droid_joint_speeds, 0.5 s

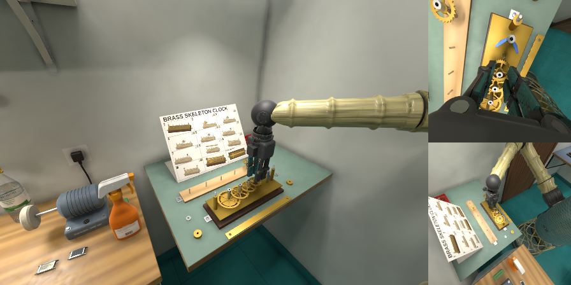R joints 146 59 44 122 -65 -82 123, 583 -313 958, 0 0 -100, -96 -29 0, 26. Torso joints 472. Base. Camera 138 -25 1350, 86 -24 -46, -27 -96 0

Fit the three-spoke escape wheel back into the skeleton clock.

[0.00, -0.08, 0.05, -0.20, 0.09, -0.09, -0.13, 0.77, 0.001, 0.000, 0.000, 0.000]
